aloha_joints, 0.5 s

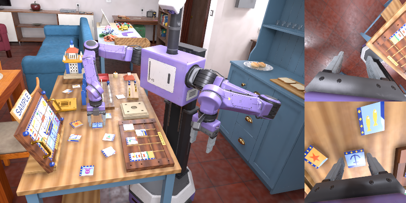R joints 102 48 60 115 -69 -80 31, 437 -177 23, 0 0 -100, -84 55 0, 67. L joints 122 104 74 128 -35 -136 -105, 339 420 192, 0 0 -100, -4 -100 0, 67. Torso joints 716. Base. Camera 979 725 733, -65 -59 -48, -70 71 6
[2.136, 1.810, 1.288, 2.237, -0.610, -2.375, -1.836, 0.71, 1.772, 0.844, 1.049, 2.010, -1.207, -1.395, 0.542, 0.71, 0.716, 0.000, 0.000, 0.000]

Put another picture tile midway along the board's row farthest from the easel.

[2.135, 1.808, 1.293, 2.235, -0.603, -2.380, -1.832, 0.71, 1.756, 0.845, 1.056, 2.007, -1.221, -1.392, 0.544, 0.29, 0.715, 0.000, 0.000, 0.000]
